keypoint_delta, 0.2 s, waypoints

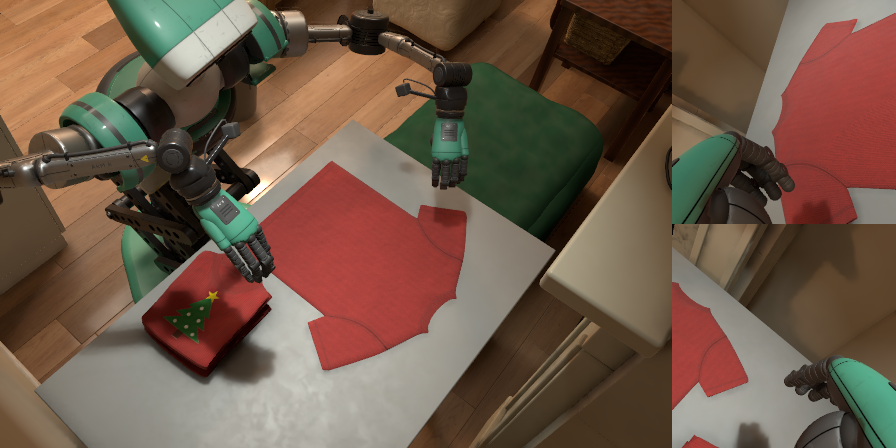R -115 907 557, 0 100 0, 80 0 -61, 96, tips 15 -12 123, 21 106 124, 4 106 125, -13 107 122, -28 104 102. L 282 1049 851, 10 99 -4, 8 3 100, 31, tips 15 -24 124, 21 -70 125, 4 -70 125, -12 -70 122, -27 -73 109. Base. Camera 1952, 4 83 56, 100 -5 0

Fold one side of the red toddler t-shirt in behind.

R500500500 L512513495509499500494499493t500500500i500500499m500500500r500500500l500500500 B500500500
